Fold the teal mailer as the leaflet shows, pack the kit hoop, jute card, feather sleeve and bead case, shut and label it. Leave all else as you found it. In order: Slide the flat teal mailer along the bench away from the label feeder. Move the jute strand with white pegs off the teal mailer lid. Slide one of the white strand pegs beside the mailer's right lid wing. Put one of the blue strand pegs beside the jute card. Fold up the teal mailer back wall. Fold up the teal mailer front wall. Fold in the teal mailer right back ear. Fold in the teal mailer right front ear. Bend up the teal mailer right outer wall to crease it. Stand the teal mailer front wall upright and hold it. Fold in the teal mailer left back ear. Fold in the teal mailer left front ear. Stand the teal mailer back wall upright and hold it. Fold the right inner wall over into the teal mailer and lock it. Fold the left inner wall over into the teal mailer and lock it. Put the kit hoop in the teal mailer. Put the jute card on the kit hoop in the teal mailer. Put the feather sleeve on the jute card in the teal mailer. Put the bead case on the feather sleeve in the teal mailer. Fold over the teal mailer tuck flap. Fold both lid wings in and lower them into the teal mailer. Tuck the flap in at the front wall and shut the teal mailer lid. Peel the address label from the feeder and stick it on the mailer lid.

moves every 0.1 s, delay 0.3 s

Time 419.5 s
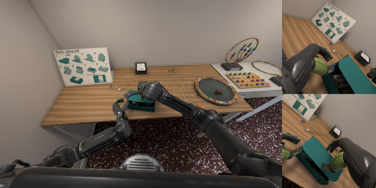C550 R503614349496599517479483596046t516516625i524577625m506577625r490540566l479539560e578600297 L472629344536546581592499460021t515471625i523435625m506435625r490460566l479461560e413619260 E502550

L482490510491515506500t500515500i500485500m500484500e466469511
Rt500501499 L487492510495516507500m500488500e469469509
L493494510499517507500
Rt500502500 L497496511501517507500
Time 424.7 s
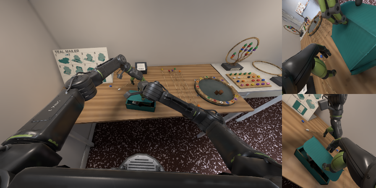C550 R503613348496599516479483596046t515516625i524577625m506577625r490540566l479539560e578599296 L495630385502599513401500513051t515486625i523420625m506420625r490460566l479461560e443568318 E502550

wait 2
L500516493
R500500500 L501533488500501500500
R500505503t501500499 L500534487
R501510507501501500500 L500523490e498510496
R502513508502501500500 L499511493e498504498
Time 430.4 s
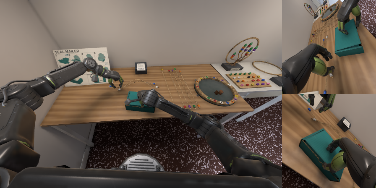C550 R502633345499600502477498597044t515518624i524578625m506577625r490541565l479539558e578604292 L458621370507600503407508465022t515472625i523435626m506435626r490460566l479461560e394562297 E502550

L499498495t500495500i500507500m500506500
Ri500498501 Lt500495500i500507500m500506500
Ri500499501 Lt500495500i500506499m500506500
R500498498 L500499497500499500500t500495500
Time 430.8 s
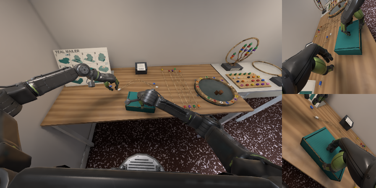C550 R502634345500600500477500597045t515517624i524578625m506577625r490541566l479539559e578604293 L455619365509599505413510452009t515466625i524443626m506443626r490460566l479461560e388561291 E502550

R500483496 L494497486501493499500t500494499
R499466494i500500499 L487494473501486498500t500496499i500502500m500502499
R499457493500499500500 L484492466501482498500t501493498i499504499m500504498r500500498l500499498
R499460493 L486493468501483498500t501490496i498505498m500505497r500500497l501500497
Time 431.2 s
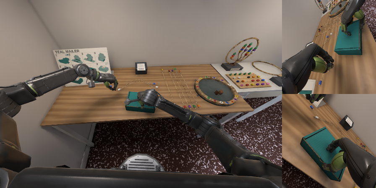C550 R502633344500600500477500597045t515517624i524577626m506577626r490541566l479539559e577604293 L455620364509599505414510450000t515461625i524450625m506449626r490460566l479461560e386560288 E502550

R501475496 L493495481501490499500t500497499i499502499m500502499r500500497l501500497
L499498493r500500497l500500498
R502499501500500500500 Lt500497499l500499498
L502500500500500500500r500499498
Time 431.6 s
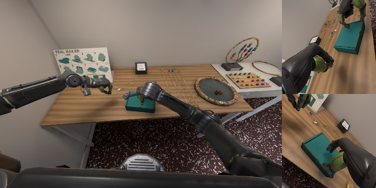C550 R502617342500600500476500597045t515517624i524577625m506577626r490541566l479539559e576599298 L448617352510599510428514432000t515458624i523450625m506450625r490460564l479461557e378557275 E502550

L501499499
Lr500499499
R500499498
hold
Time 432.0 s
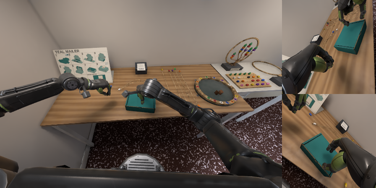C550 R502617342500600500476500597045t515517624i524577625m506577626r490541566l479539559e575599298 L448617351510599510429514431000t515459624i523450625m506450625r490460561l479460555e377557274 E502550

hold
R502499499
hold
hold
hold
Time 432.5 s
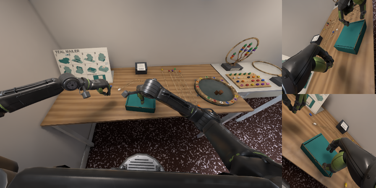C550 R502617342500600500476500597045t515517624i524577625m506577626r490541566l479539559e575599298 L448617351510599510429514431000t515459624i523450625m506450625r490459561l479460555e377557274 E502550

B503501495
B511502481
B522503463
R501501503 B531504448
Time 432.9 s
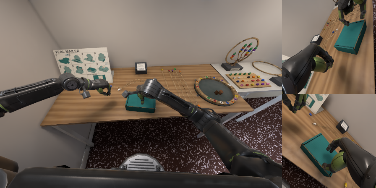C550 R502616342500600500476500597045t515517624i524577625m506577626r490541566l479539559e576599298 L448617351510599510429514431000t515459624i523450625m506450625r490459561l479460555e377557275 E502550

L502501505499500500500 B536505442
B534504444
L501499499 B528503454
B517502471
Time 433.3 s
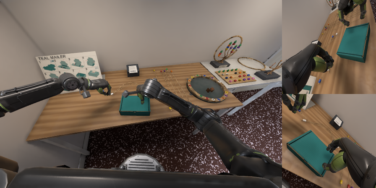C550 R502617343500600500476500597045t515517624i524577625m506577626r490541566l479539559e576599299 L448617352510599510429514431000t515459624i523450625m506450625r490459561l479460555e378557275 E502550

hold
hold
hold
hold
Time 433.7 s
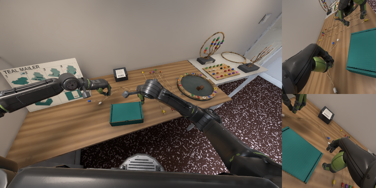C550 R502617341500600499476501597045t515517624i524577625m506577626r490541566l479539559e576599295 L448617350510599509429513431000t515459624i523450625m506450625r490459561l479460555e377557272 E502550

hold
hold
hold
hold
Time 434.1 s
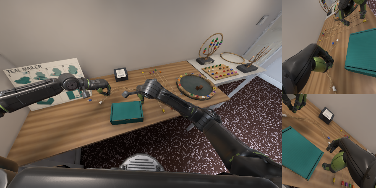C550 R502616343500600500476500597045t515517624i524577625m506577626r490541566l479539559e576599299 L448617352510599510429514431000t515459624i523450625m506450625r490459561l479460555e377557275 E502550

hold
hold
R508498503500492501500t500505500i500496500m500494499 L504504514505494498500t500497499i500501499m500501499
R516497507501485501500 L508508529510488496500t500504500i501494501m500494500r500500502l500500502
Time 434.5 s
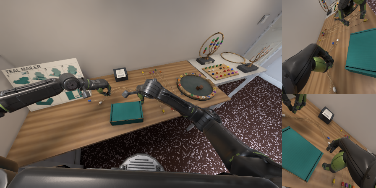C550 R502616342500600500476500597045t515517624i524577625m506577626r490541566l479539559e576599298 L448617351510599510429514431000t515459624i523450625m506450625r490459561l479460555e377557274 E502550

R520497508502482501500t500505500i500496501m500494500 L511510534512486494500t500513501i501486501m500486501l500500503
R519497507501482501500t500504500i500496500m500495500 L512508533513486494500t500517500i500483500m500481501
R518496506501481502500t500504500i500495500m500495500 L511509532514486494500t500514500i500485500m500486500r500500502
R518496506502481502500t500504500i500494500m500495500 L511509533514486494500r500500502l500500501
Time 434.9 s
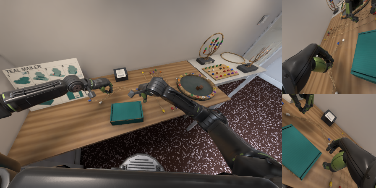C550 R507616345499600501459499591036t515521624i524573625m506572625r490541566l479539559e584598296 L451620362513597522440525424003t515463624i524444626m506444625r490459562l479460557e380561278 E502550

R519496506502482501500t500505500i500495500m500495500 L511509534513486494500i500497500r500500502
R519496507501482501500t500505500i500495500m500495500 L511509534513486494500m500499500r500500502l500501501
R519497508501482501500t500505500i500494500m500495500 L511509534514486494500
R519497507501482502500t500505500i500495500m500495500 L510510535514485494500r500501501
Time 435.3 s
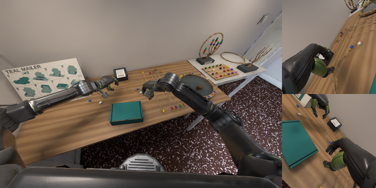C550 R514615348497600503436496577025t515526625i524567626m506566625r490541566l479539559e594594293 L455624377514589542458544421031t515476624i524430626m506431625r490459564l478460558e386577282 E502550

R518496506501482502500t500505500i500495500m500495500 L510509535514485494500l501500501
R518496507501481501500t500505500i500494500m500495500 L510509534514485495500
R518496507502482501500t500505500i500495500m500495500 L510509533513485495500e564543502
R517496506502483501500t500505500i500494500m500495500 L509509531512486494500e572537502
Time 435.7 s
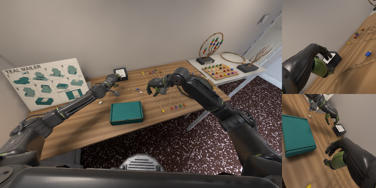C550 R522614351494600503418493557013t515532625i524561626m506559625r490541566l479539559e600590292 L459628392511578561479562424031t515477624i524431626m506430625r490460566l478461559e402599284 E502550

R511498503501489501500t500505500i500494500m500495500 L506507519508491496500
Rt500505500i500494500m500496500 L503505505503496499500
R499499499500499500500t500505500m500497500
Rt500504499i499496499m500498499r500500499
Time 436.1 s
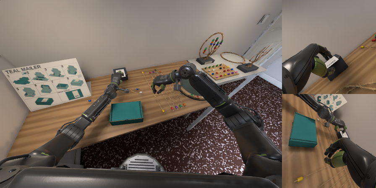C550 R528613354492600504408491538002t515537625i524555626m506554625r490541566l479539559e602588292 L462632404505568573496573432031t515477624i524430626m506430625r490460566l479461560e422611284 E502550

Rt501508497i499496498m500496498r500500498l500500499
R500499499t500506498r500500497l501500497
Rt500504499i499498499m500498499r500500497
Rt500504499r500500497 L500499500
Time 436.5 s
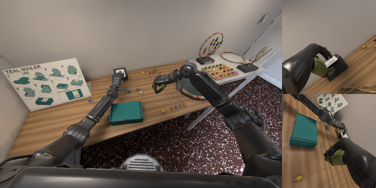C550 R528613355491600503407491536000t515541624i524550626m506551625r490541565l478539559e602588292 L462633405503567574497574433031t515477624i524431626m506430625r490460566l479461560e428614284 E502550

Rl500501498 L495504507500499500500
Rr499501498 L490510516
L490511519500499500500
L492506518e520493515
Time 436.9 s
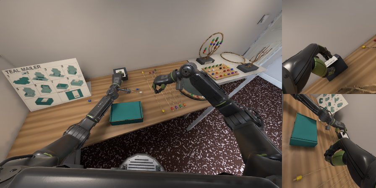C550 R528613355491600503407491536000t515542624i524550625m507550625r491541562l479540556e602588292 L461633407503567574497574433031t515477624i524431626m506430625r490460566l479461560e430614285 E502550

L493502517e513489517
L494500516e506485519
L496499510
hold
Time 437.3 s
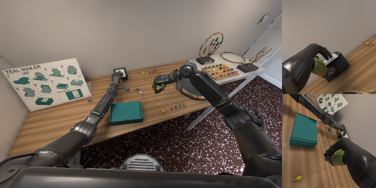C550 R528613354491600503407491536000t515542624i524550625m507551625r490541561l479541555e602588292 L458638414502567574498574433031t515477624i524431626m506430625r490460566l479461560e436612288 E502550

hold
Lt500497500i500505500m500504500
Lt500495500i500506500m500505500
Li500506500m500505500
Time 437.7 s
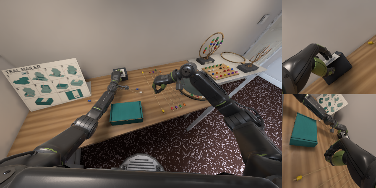C550 R528613354491600503407491536000t515542624i524550625m507551625r490541561l479541555e602588292 L457638418502567574498574433031t515477624i524431626m506430625r490460566l479461560e437608294 E502550

Lt500496500i500506500m500505500
Lt500496500i500506500m500505500
Lt500496500i500501499m500501500
Lt500496500i499500499
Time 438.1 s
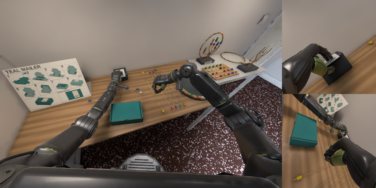C550 R528613354491600503407491536000t515542624i524550625m507551625r490541561l479541555e602588292 L456638418502567574498574433021t515472624i524436626m506435625r490460566l479461560e437608294 E502550

Lt500496500
Lt500496500m500499500
Lt500496500
Lt500496500
Lt500496500
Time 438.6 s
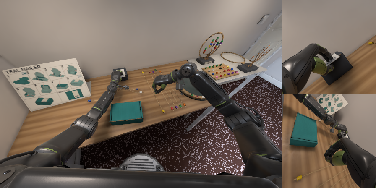C550 R528613354491600503407491536000t515542624i524550625m507551625r490541561l479541555e602588292 L456638418502567574498574433015t515466624i524437625m506436625r490460566l479461560e437608294 E502550

Lt500495500
Lt500499500m500501500
Lt500496498i500503499m500503499r500500499l500500499
Lt501493497i499505499m500505498r500500497l500500497
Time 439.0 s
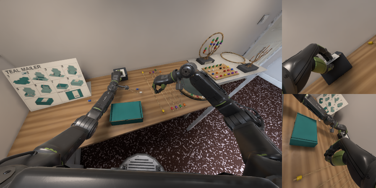C550 R528613355491600503407491536000t515542624i524550625m507551625r490541561l479541555e602588292 L456638418502567574498574433012t515464625i524437625m506435626r490460566l479461560e437609294 E502550

hold
L500493496i499505499r500500497l501500497
L501487493r500500497l501500498
L504481487501500500500i500505498m500502499r500500497l500500498
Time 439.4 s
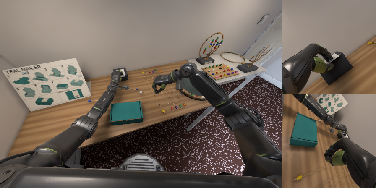C550 R528613355491600503407491536000t515542624i524550625m507551625r490541561l479541555e602588292 L456638418502567574498574433007t515460623i523438625m506437625r490460564l479461558e437608294 E502550

L505479480t500497499i500501499m500501500r500500497l500500498
L507479476500500500500t500497499r500500497l500500498
L508479474l500499498
L509476474i500501500m500501500r500499498l500499498
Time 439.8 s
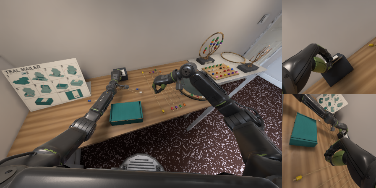C550 R528613354491600503407491536000t515542624i524550625m507551625r490541561l479541555e602588292 L457632414502567575498575433000t516457622i523443624m506441623r490460561l479461555e431610289 E502550

L509474474l500499498
L508470475e479494496
L507471476499501500500t500498500r499499499l500499499e481493497
L505479483l500499499e489495499
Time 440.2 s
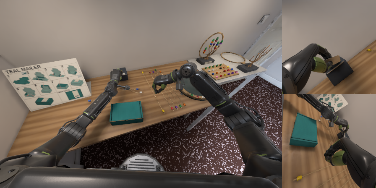C550 R528613354491600503407491536000t515542624i524550625m507551625r490541561l479541555e602588292 L461623404502567575498575433000t516455622i523442624m506441624r491460558l479460553e421611285 E502550

Lr499499499e497498500
Lt500497499i500502500m500502499r500499499
L500499500r500498499
hold
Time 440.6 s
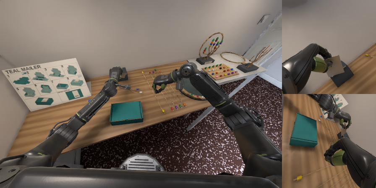C550 R528612355491600503407491536000t515542624i524550625m507551625r490541561l479541555e602588292 L463613396502567574498574433000t516455622i523442624m506441624r490459557l478459551e416609284 E502550

Li500503499
hold
L499498499
hold
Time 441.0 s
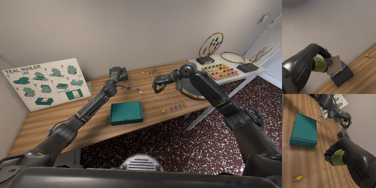C550 R528613355491600503407491536000t515542624i524550625m507551625r490541561l479541555e602588292 L463613396502567574498574433000t516455622i523442625m507441624r490457556l478458551e416609283 E502550

Lt500496499
hold
hold
hold
